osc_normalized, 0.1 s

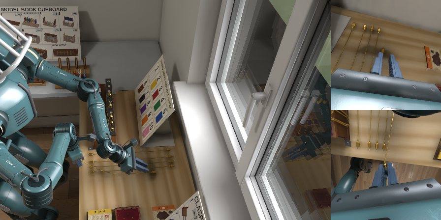R 340 -109 100, 15 9 -98, 49 -87 0, 10. L 611 -81 54, 76 11 -64, 14 -99 1, 17. Base. Camera 601 -1062 1349, 5 72 -69, 100 1 8

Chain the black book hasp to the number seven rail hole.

[0.000, 0.000, 0.000, 0.000, 0.000, 0.000, 1.00, 0.001, 0.004, -0.016, 0.000, 0.000, 0.000, 0.69, 0.000, 0.000, 0.000]
